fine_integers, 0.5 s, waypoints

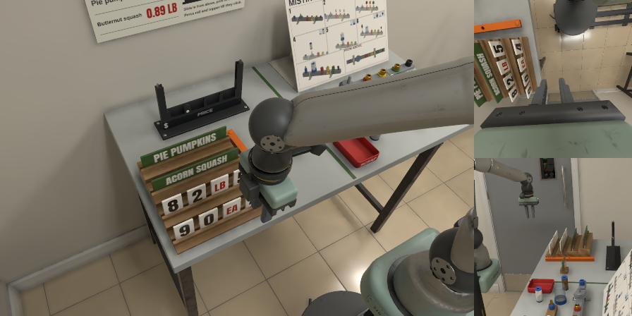R 324 -251 226, 0 0 -100, 0 100 0, 24. Camera 555 25 807, -33 -54 -77, -87 49 4
32357,-25142,22639,21,31415,11,2398

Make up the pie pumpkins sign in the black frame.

31703,-36994,13667,2,31415,1,2398
